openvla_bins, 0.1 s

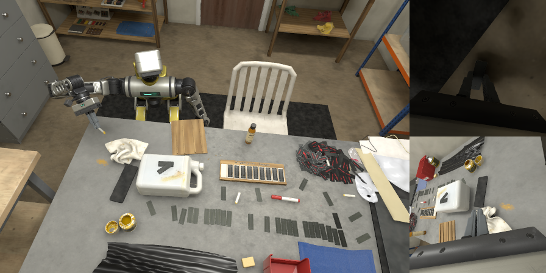R -494 -48 1141, 37 90 23, -92 33 19, 1. L -38 242 2074, -4 59 81, -92 30 -27, 23. Base. Camera 1848, 4 -59 -81

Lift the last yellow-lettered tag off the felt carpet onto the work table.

128 123 120 128 128 128 1 128 123 121 128 128 128 31 128 128 128
